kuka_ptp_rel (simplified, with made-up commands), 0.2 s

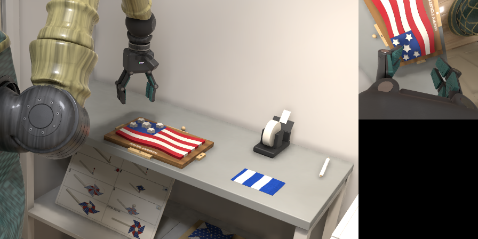R joints 146 -1 -6 110 6 -36 140, 704 -268 132, 2 0 -100, -51 86 -1, 80. Torso joints 615. Camera -892 -555 782, 91 8 -40, 13 -99 10

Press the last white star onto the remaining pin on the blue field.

PTP_REL {A1 1.86, A2 -0.10, A3 -0.17, A4 0.22, A5 -0.06, A6 -1.51, A7 -0.27}
GRIP(111.6)
